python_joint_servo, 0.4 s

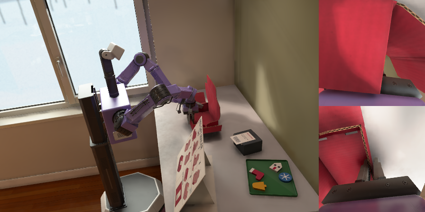R joints 135 21 40 100 -24 -74 -15, 487 -117 839, -5 1 -100, -99 14 6, 15. L joints 138 -3 32 108 -126 -45 148, 610 20 853, 85 -12 -51, 15 99 0, 6. Torso joints 594. Base. Camera 72 -1558 1825, 14 86 -49, 96 -23 -13
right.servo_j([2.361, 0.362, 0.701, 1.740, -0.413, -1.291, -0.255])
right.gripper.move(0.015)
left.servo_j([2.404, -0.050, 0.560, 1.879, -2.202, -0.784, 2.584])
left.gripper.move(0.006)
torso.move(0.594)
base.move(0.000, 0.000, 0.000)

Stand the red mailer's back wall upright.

right.servo_j([2.352, 0.356, 0.703, 1.722, -0.396, -1.310, -0.258])
right.gripper.move(0.028)
left.servo_j([2.373, -0.050, 0.564, 1.888, -2.251, -0.859, 2.659])
left.gripper.move(0.000)
